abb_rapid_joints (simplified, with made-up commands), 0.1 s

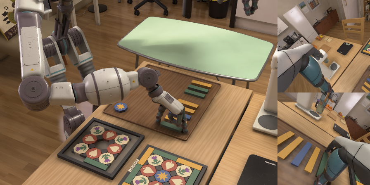R joints 76 30 -73 103 29 -68 51, 710 33 24, -1 0 -100, 94 34 -1, 76, tips 22 -8 153, 21 123 155, 9 54 93. L joints 93 49 -31 106 58 -106 33, 740 325 499, 0 0 -100, -100 0 0, 119, tips 22 14 152, 30 -130 154, 6 -130 154. Torso joints 464. Camera 1594 -889 1135, -62 52 -59, 65 76 -1
T_ROB_R: MoveAbsJ [75.6,29.9,-72.7,102.6,28.8,-68.4,51.4], v10, fine, tool0;
T_ROB_R: g_MoveTo 76.0;
T_ROB_R: Set_thumb [21.6,-7.8,153.1];
T_ROB_R: Set_index [21.4,122.8,154.9];
T_ROB_R: Set_middle [8.8,54.4,92.7];
T_ROB_L: MoveAbsJ [93.2,48.5,-30.9,105.6,58.0,-105.5,33.4], v10, fine, tool0;
T_ROB_L: g_MoveTo 119.0;
T_ROB_L: Set_thumb [21.5,13.7,151.9];
T_ROB_L: Set_index [29.9,-129.6,153.6];
T_ROB_L: Set_middle [5.8,-130.1,154.5];
Set_torso [464.3];

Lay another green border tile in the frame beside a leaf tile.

T_ROB_R: MoveAbsJ [75.7,29.8,-72.7,102.5,28.8,-68.4,51.4], v10, fine, tool0;
T_ROB_R: g_MoveTo 72.0;
T_ROB_R: Set_thumb [21.6,-4.8,153.1];
T_ROB_R: Set_index [21.4,121.8,154.9];
T_ROB_R: Set_middle [8.8,54.4,92.8];
